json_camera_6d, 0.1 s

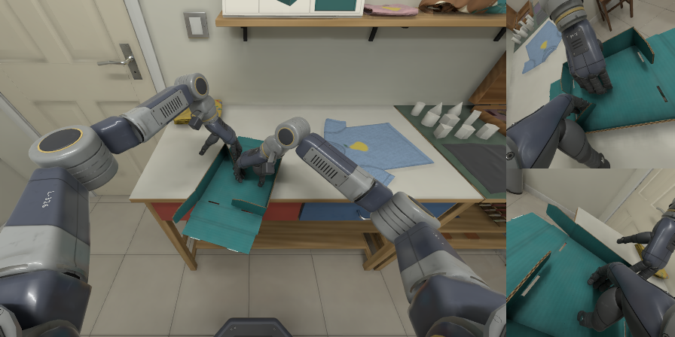R -9 41 649, 3 70 71, -93 -24 28, 52, tips 15 13 124, 21 80 126, 4 80 126, -12 81 122, -27 83 109. L -116 -44 682, -31 67 67, -95 -17 -26, 96, tips 15 12 123, 21 -106 124, 4 -106 126, -13 -107 122, -28 -103 103. Base. Head 0 46. Camera 1313, 0 -70 -72
{"right": {"position": [-0.009, 0.041, 0.649], "rotation": [-0.365, 0.671, -0.645, -0.930, -0.242, 0.275], "gripper": 0.052, "thumb": [0.015, 0.013, 0.124], "index": [0.021, 0.080, 0.126], "middle": [0.004, 0.080, 0.126], "ring": [-0.012, 0.081, 0.122], "little": [-0.027, 0.083, 0.109]}, "left": {"position": [-0.116, -0.044, 0.682], "rotation": [0.056, 0.718, -0.694, -0.950, -0.174, -0.257], "gripper": 0.096, "thumb": [0.015, 0.012, 0.123], "index": [0.021, -0.106, 0.124], "middle": [0.004, -0.106, 0.126], "ring": [-0.013, -0.107, 0.122], "little": [-0.028, -0.103, 0.103]}, "base": [0.000, 0.000, 0.000], "head": [-0.001, 0.799]}

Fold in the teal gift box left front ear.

{"right": {"position": [-0.006, 0.049, 0.656], "rotation": [-0.364, 0.671, -0.646, -0.929, -0.214, 0.301], "gripper": 0.051, "thumb": [0.015, 0.013, 0.124], "index": [0.021, 0.077, 0.126], "middle": [0.004, 0.081, 0.126], "ring": [-0.012, 0.081, 0.122], "little": [-0.027, 0.083, 0.109]}, "left": {"position": [-0.131, -0.042, 0.682], "rotation": [-0.014, 0.718, -0.695, -0.952, -0.222, -0.211], "gripper": 0.096, "thumb": [0.015, 0.012, 0.123], "index": [0.021, -0.105, 0.125], "middle": [0.004, -0.106, 0.126], "ring": [-0.013, -0.107, 0.122], "little": [-0.028, -0.103, 0.103]}, "base": [0.000, 0.000, 0.000], "head": [-0.001, 0.797]}
